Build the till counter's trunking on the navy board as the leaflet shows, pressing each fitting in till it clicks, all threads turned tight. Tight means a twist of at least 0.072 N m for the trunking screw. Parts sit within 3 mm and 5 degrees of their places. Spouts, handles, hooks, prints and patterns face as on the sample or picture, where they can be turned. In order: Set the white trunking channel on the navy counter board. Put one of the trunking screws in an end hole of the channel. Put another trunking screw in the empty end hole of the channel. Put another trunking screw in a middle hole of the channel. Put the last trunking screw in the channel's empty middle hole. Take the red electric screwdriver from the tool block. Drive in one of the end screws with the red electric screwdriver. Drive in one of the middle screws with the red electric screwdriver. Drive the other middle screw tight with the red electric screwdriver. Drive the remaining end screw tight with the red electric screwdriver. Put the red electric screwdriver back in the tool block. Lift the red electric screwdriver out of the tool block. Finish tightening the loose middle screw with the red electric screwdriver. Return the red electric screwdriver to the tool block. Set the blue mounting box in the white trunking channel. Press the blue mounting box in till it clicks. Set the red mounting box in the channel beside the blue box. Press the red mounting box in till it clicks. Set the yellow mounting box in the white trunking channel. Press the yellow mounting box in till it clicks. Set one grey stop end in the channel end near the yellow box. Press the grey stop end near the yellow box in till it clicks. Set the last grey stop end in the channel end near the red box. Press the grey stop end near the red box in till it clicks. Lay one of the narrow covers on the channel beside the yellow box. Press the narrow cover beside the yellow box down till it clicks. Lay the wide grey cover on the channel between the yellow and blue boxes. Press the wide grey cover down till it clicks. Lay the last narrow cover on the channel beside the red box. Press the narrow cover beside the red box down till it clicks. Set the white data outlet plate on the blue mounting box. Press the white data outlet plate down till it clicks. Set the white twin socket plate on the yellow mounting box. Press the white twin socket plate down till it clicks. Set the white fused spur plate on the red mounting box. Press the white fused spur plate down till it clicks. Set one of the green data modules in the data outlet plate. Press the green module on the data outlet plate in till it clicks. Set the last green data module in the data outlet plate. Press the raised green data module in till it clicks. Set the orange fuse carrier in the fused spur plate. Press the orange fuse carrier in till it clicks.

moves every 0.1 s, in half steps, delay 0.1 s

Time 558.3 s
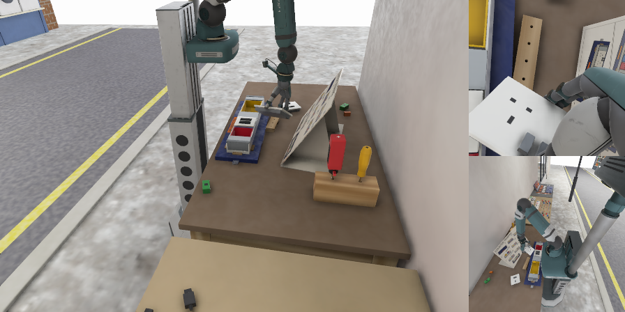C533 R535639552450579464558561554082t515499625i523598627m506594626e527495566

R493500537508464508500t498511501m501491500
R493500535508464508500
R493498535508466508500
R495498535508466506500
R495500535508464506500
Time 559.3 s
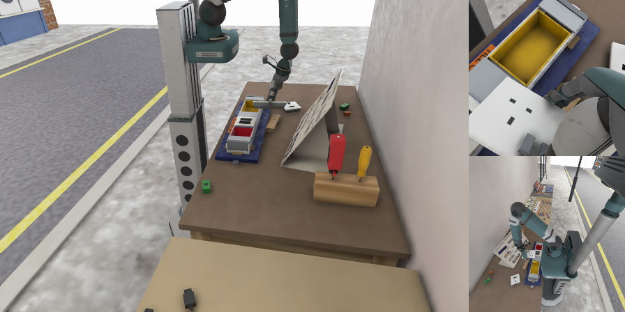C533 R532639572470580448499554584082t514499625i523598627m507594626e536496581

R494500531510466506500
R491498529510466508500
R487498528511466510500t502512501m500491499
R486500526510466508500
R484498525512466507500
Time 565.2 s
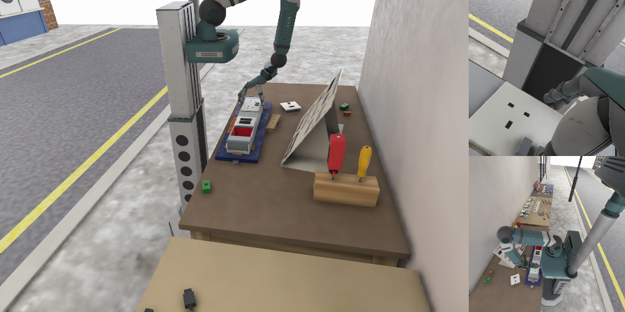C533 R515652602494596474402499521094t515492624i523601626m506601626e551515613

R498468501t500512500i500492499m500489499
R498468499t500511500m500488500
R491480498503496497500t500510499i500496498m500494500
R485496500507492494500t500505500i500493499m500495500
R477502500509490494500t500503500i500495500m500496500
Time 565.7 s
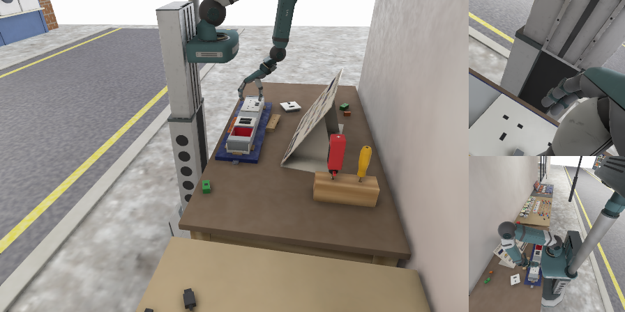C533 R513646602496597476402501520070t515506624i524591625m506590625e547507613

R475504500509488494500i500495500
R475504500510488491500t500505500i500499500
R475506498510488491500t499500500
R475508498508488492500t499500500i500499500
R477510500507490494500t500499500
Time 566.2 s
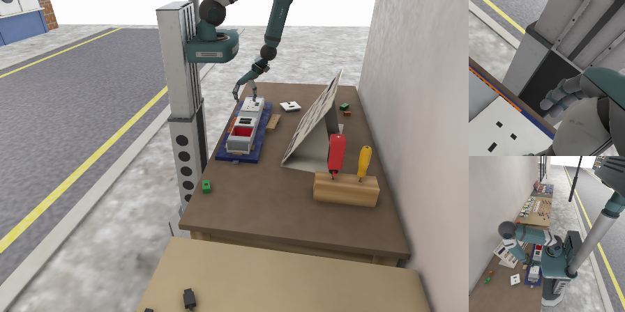C533 R507647602505599484401507509062t515509624i523586625m506586625e547507613

R485516500505494495500
R496520499
R500518500
R500516500
R500514500
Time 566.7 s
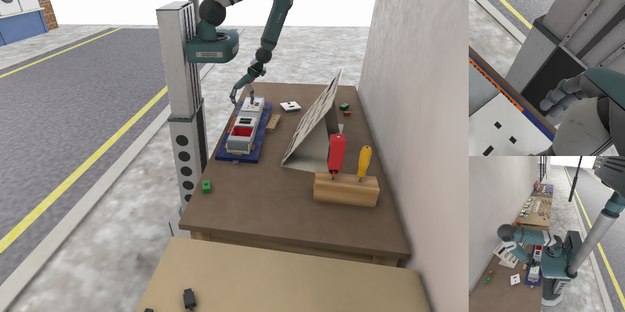C533 R505651602509599487401510506062t515508624i523585625m506586625e549511614

R500518500
R504522499
R506526500
Rt500504501
Rt500505501
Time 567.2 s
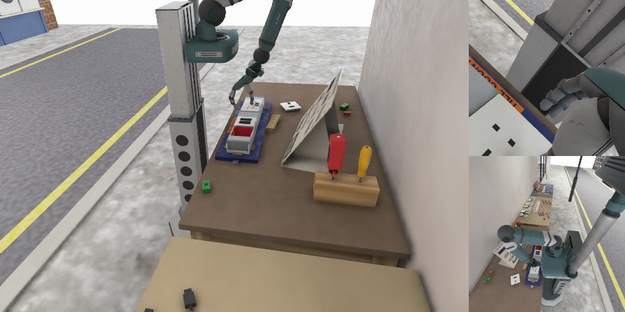C533 R504652602512598487401513506066t515505624i523585625m506586625e550512614

Rt500506501
Rt500507501
R508518500t500507501
R508496500t500508501
R511472501498500509500t499501501i500507500m500506500
R520450513492502500500t499483500i500518500m500518500
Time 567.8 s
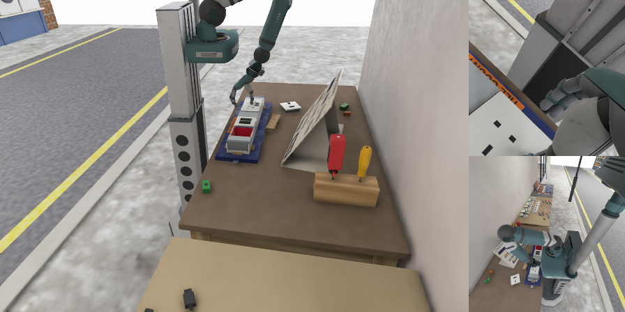C533 R505651602512598487401513505060t516511625i523585625m506586625e549511614

R534444528485506490500t500478498m500519500
R546460539483514482500
R553478542484520477500t500492498i500504499
R554486539487524476500
R552486538490526478500t500499500
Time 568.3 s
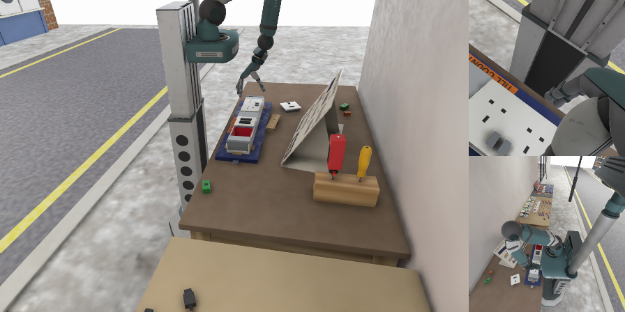C533 R517641611523593472405528514096t515488623i524604625m506606625e537497625

R547488537492528477500
R547488535494530479500
R546488531497532480500
R546490531497532482500
R543490530499532482500
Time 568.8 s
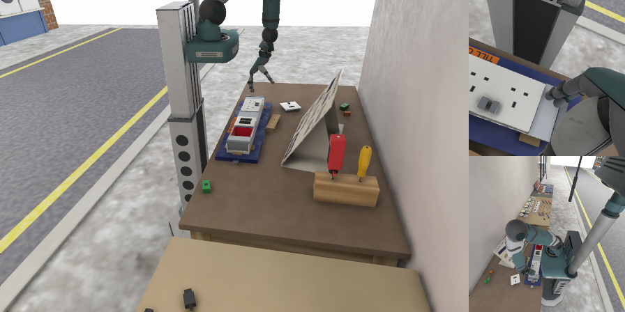C533 R529637620531586458419547537096t515488623i524605625m506606625e530492630

R543490530500532484500
R543488530500532484500
R543488530502534483500
R543490530502534485500
R541490528503532487500
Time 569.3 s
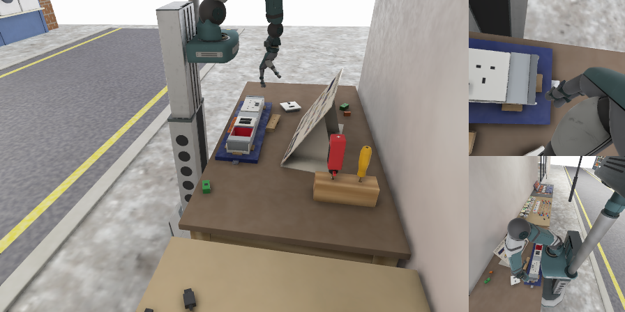C533 R541634628529581449443558558096t515488623i524605625m506606625e527489631

R543490530505534486500
R541490528505534486500
R541488528505534486500
R541488528507534486500
R540490526507534488500
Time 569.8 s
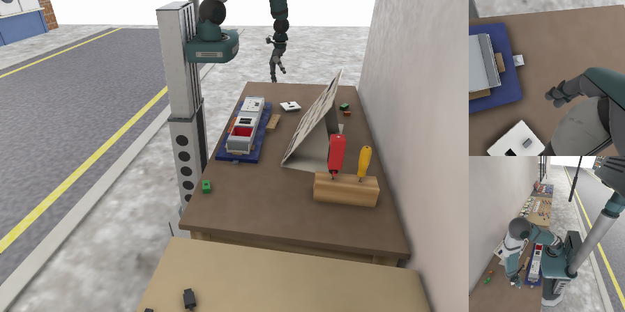C533 R553630637520580443475560576096t515488623i524605625m506606625e526488631

R540490526508534490500
R540488526508534490500
R540488526510532489500
R538490525510532489500
R533492522510530491500
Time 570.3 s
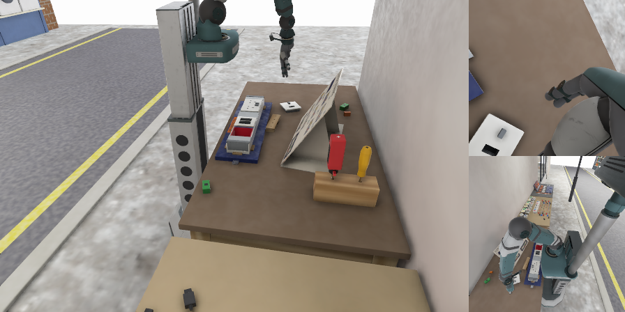C533 R562628643511582444503556583096t515488623i524605625m506606625e526488631

R527492517509524494500
R520494513507518494500
R512496507
hold
R500500500500500500500
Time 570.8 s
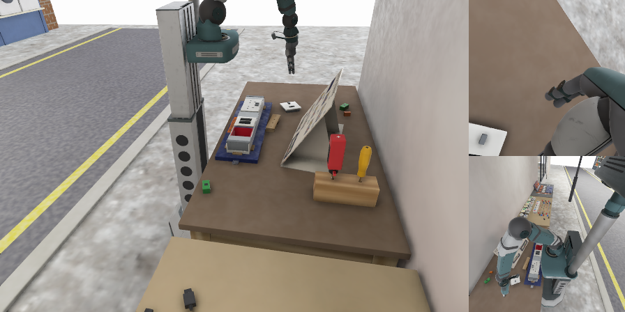C533 R568626647506585448519551584096t515488623i524605625m506606625e526488631

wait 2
Ri499501500m500494500
Ri496501499m499467494
Ri493501499m499445473
Ri493501499m500450457
Rm501473461
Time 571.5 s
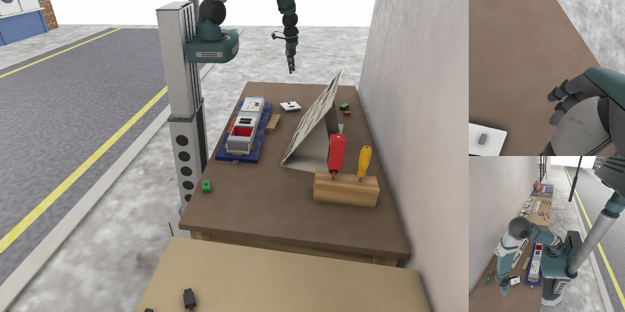C533 R568626647506585448520551584080t515488623i518606624m504559609e526488631

hold
hold
Rm501500495
hold
Rm500500497
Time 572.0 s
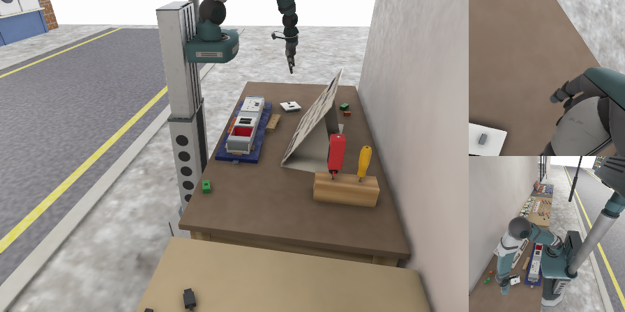C533 R568626647506585448519551584072t515488623i515606623m506544576e526488631

hold
B500500499
B500500492
B500500479
B500500465
B500500452
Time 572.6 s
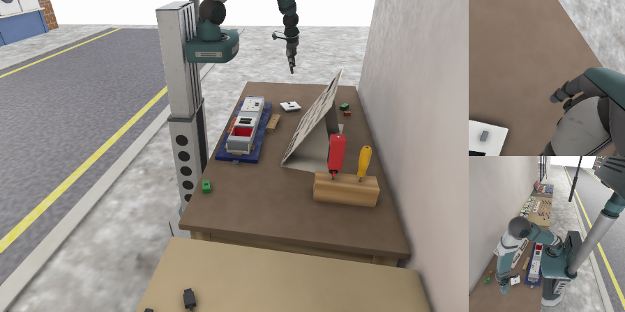C533 R569626644505585447522551584072t515488623i515606623m506544574e527488629

R501500497 B500500442
B500500434
R499500498 B500500428
B500500425
B500500424
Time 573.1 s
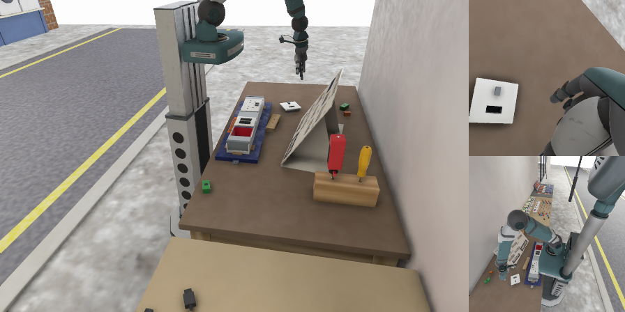C533 R575626619493585448539551577072t515488623i515606623m506544574e530488614

B500500427
B500500431
B500500439
B500500449
B500500460
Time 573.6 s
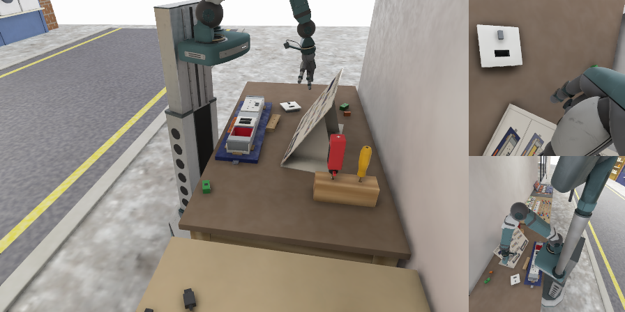C533 R574626588480585451558551564072t515488623i515606623m506544574e530488595

B500500473
B500500487
R500500503
hold
hold
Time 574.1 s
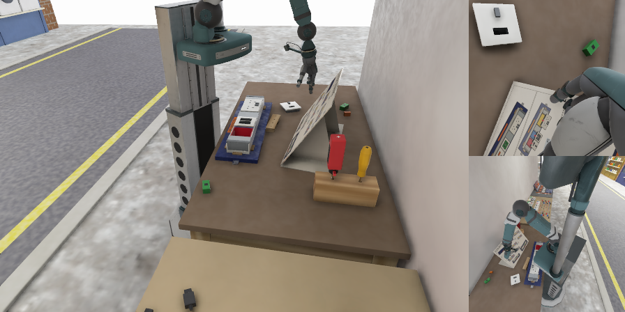C533 R572626578476585453564551558072t515488623i515606623m506544574e529488589

hold
hold
hold
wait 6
B499500499
B495500495
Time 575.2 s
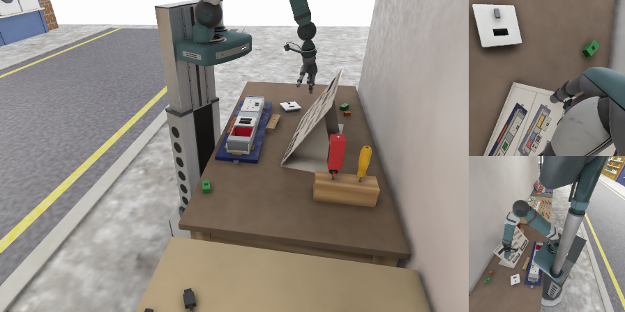C533 R572626579476585453564551558072t515488623i515606623m506544574e529488589

B488500489
B480500482
B473501476
B466501469
R498500499 B459501464
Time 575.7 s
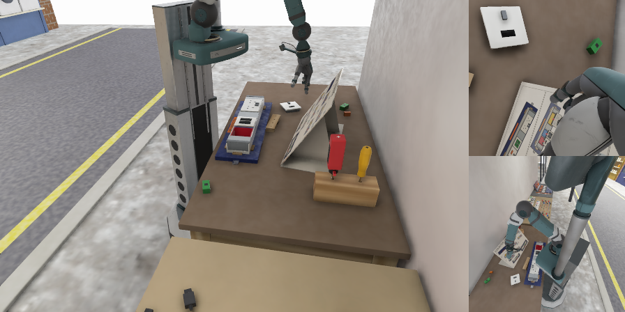C533 R565626579473585454566551555072t515488623i515606623m506544574e522488591

B453502459
B448502453
B443503450
B438503446
B434504442
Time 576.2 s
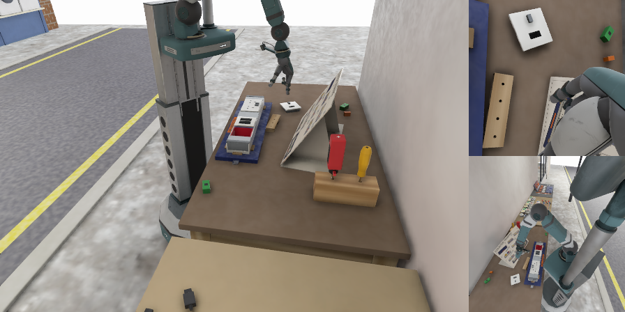C533 R542626581466585459574551544072t515488623i515606623m506544574e501488600

B431504440
R498498499 B429504439
B428504438
R500500500 B427505436
B428505437
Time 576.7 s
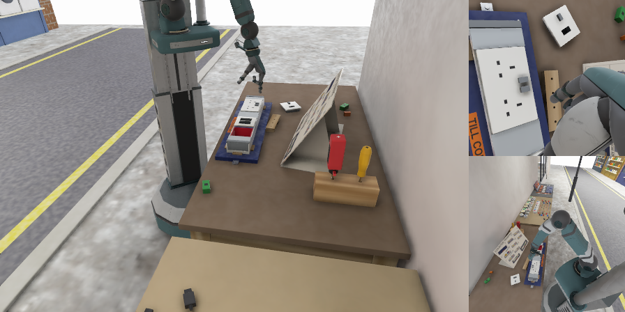C533 R509626591458585468582551526072t515488623i515606623m506544574e474488618

B429504439
B431504441
B433504442
B436504444
B441504449
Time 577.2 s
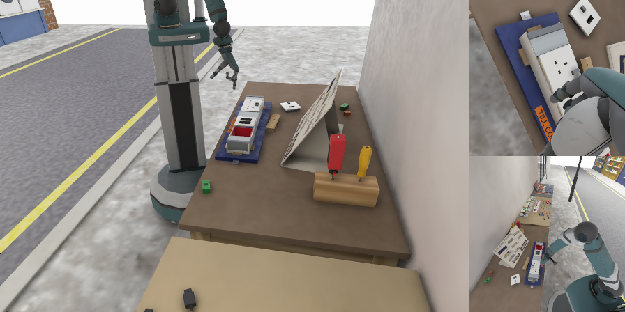C533 R479626608452585479586551506072t515488623i515606623m506544574e452488643

B446503453
B451503459
B457502464
R502500500 B464502470
B470502475
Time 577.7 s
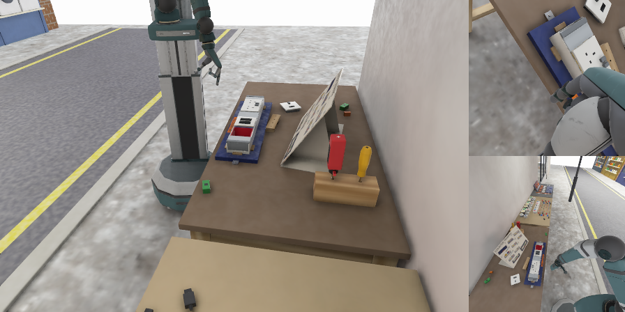C533 R460626626449585487586551491072t515488623i515606623m506544574e439488665

B477501481
B485501490
B493501495
hold
hold
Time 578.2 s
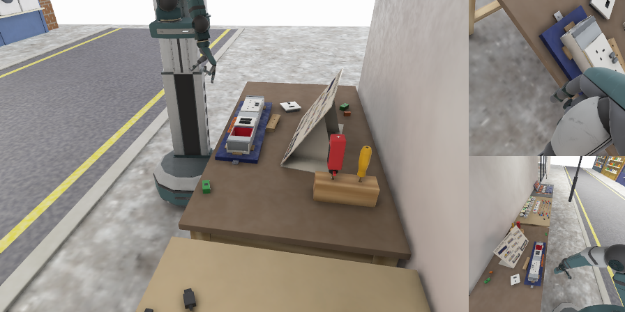C533 R454626634448585490585550485072t515488623i515606623m506544574e436488674

R500500500
hold
hold
hold
hold
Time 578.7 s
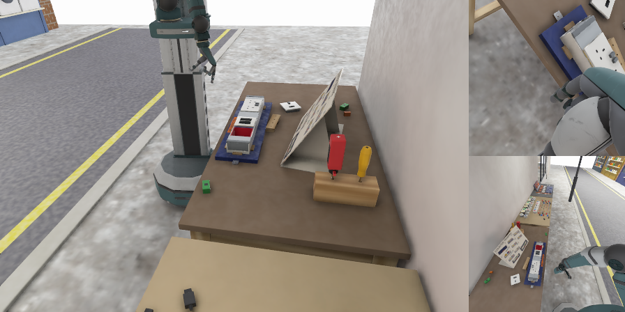C533 R454626633448585491585551485072t515488623i515606623m506544574e436488674

hold
B500500500
hold
hold
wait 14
R516502499497506496500
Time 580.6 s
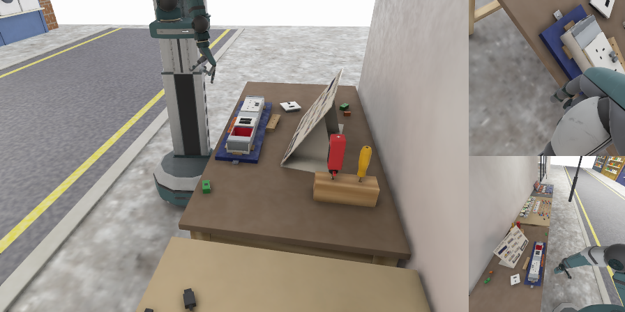C533 R454626633448585491585551485072t515488623i515606623m506544574e436488674

R536504495496514493500
R553506491493522487500
R565508490492526483500
R570508491494528481500
R570508491494530481500
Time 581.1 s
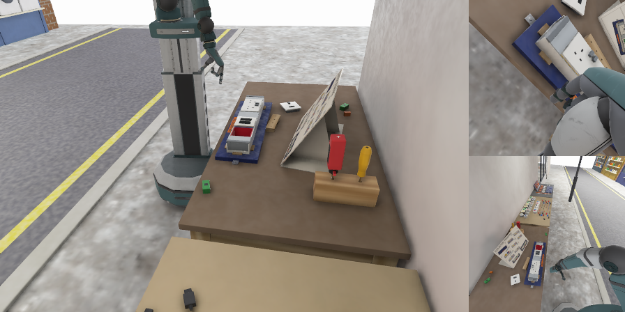C533 R468628631457590496585539466072t515488623i515606623m506544574e441491674

R569508490495530478500
R570508491495528478500
R570506491497528478500
R568508492497528478500
R565508490499528476500
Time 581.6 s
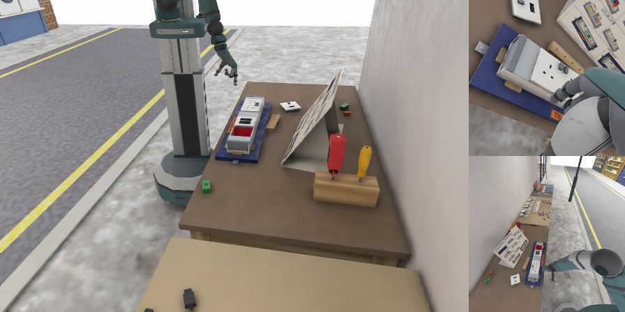C533 R486630629473596502580524444072t515488623i515606623m506544574e447495674

R564508493499526476500
R562508493501526475500
R564508493501526475500
R563508491503526475500
R561508491503526475500
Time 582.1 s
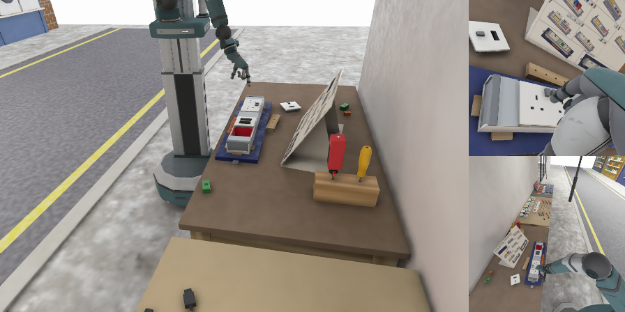C533 R504633626496600507567508426072t515488623i515606623m506544574e453501673

R560508494505524474500
R560508492505524474500
R560510492504524472500
R560510492506522472500
R560508492506522472500
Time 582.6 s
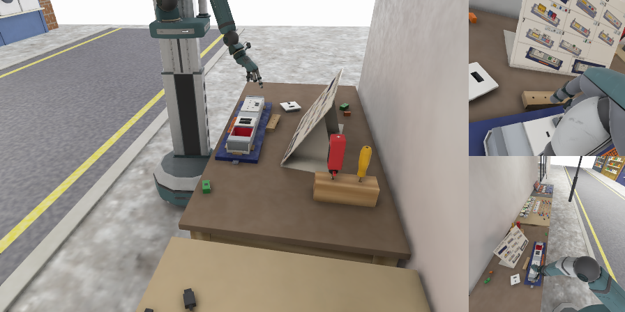C533 R521635624522597510549498413072t515488623i515606623m506544574e459508673

R560508494508522472500
R558510494508520472500
R558510492508520472500
R558510492510520471500
R558514492513518473500
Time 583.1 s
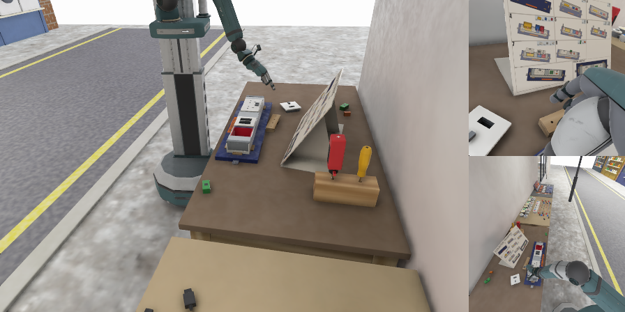C533 R538637622548587511530496405072t515488623i515606623m506544574e466518673

R555528490511518473500
R549546492511516475500
R530564496506510482500
R512572498
R500564498
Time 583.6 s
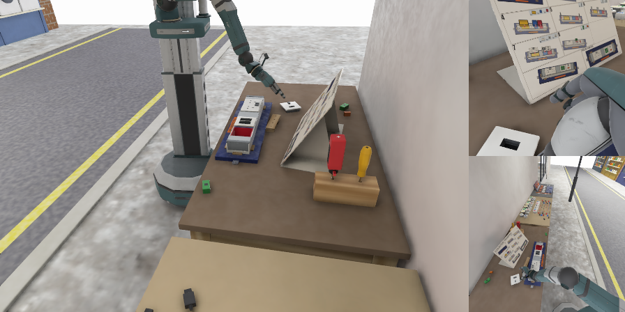C533 R551649620566575512517500401072t515488623i515606623m506544574e471535672

R498546498
R498524500
R498508500
hold
hold
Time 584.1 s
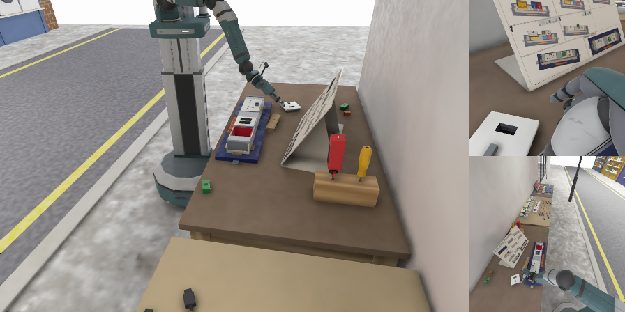C533 R551657620566574511517500402072t515488623i515606623m506544574e472545671

hold
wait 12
R517504505500498500500
R537510509500496500500
R548512512500494500500
R550516514500494502500
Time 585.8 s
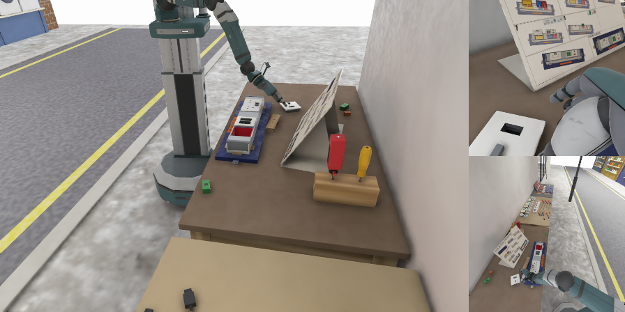C533 R555658621566574512519500402072t515488623i515606623m506544574e473548672

R543522511500494502500
R535532509500496500500
R519534504
R506528501
R500514500
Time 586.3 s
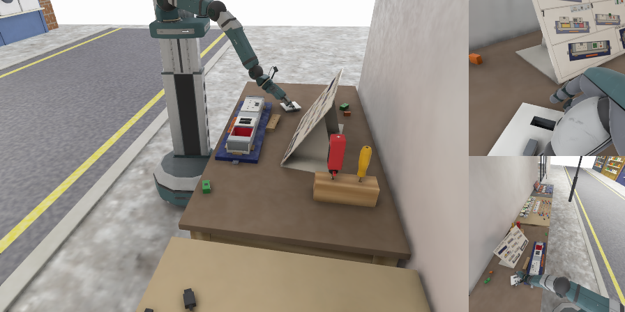C533 R565665624564575516523501403072t515488623i515606623m506544574e475560676

hold
hold
R498500498
hold
Rt500502501i500496502
Rt500504501i500489502
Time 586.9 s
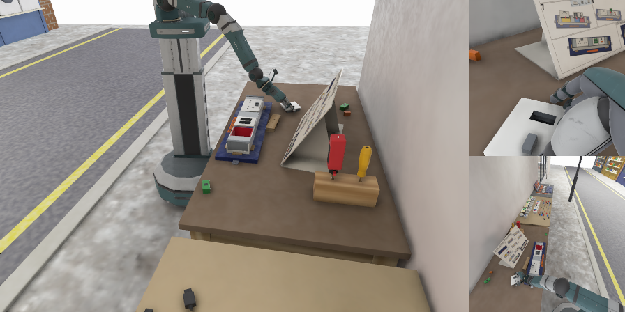C533 R565667624565575516523500403072t515488623i515606623m506544574e475563676

Rt500505501i500491501
Rt500506501i500497500
Rt500503501i500505499
Rt500504501i500501500m500500499
Rt500507502i500495502m500500497
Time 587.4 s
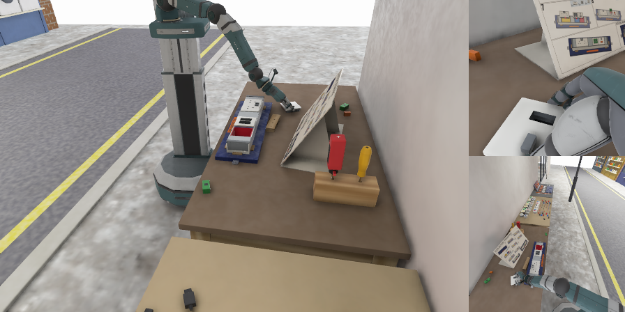C533 R565667624565575516523500403063t516493624i515598625m506544574e475563676

Rt500510501i500489502
Rm500500497
Rt500508501m500500497
Rt500509501m500500497
Ri500493501m500500497
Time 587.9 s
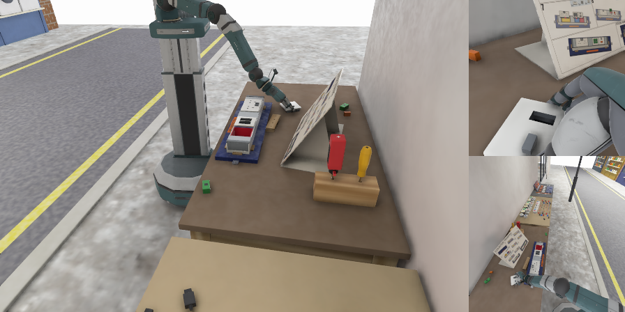C533 R565667624565575516523500403057t515497625i515595626m506544569e475563676

Rm500500497
hold
Rt501509501i500492501m501500497
hold
R502498502m500500497
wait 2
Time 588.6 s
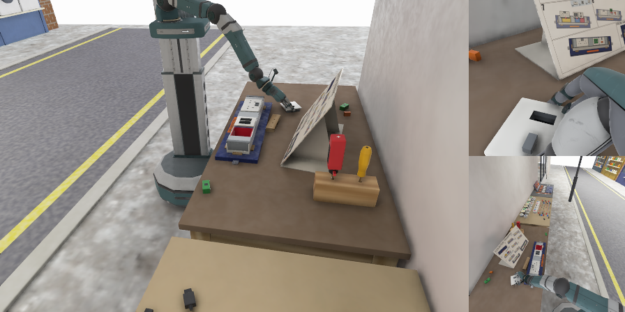C533 R565667624565575516523500403057t515498625i515596626m506544563e475563676

hold
R500482500
R500464500
R500452500
R498452500
R498468500
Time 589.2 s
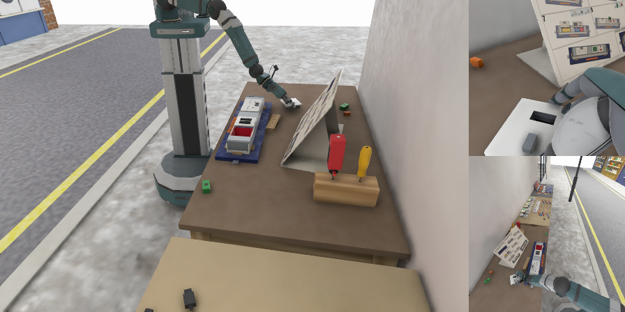C533 R565661624565575516523500403057t515498625i515596626m506544563e475556676

hold
hold
hold
R489492506497496507500
R476486511495490515500
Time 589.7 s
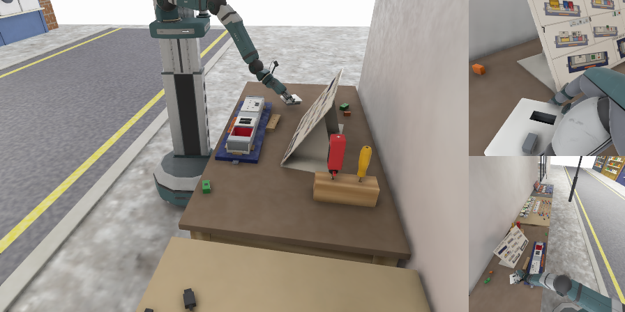C533 R565657624564575516524500403057t515498625i515596626m506544563e475550675

R463480516492486522500
R453478520493482526500
R450474523494480528500
R448474525494478530500
R448476525494478530500
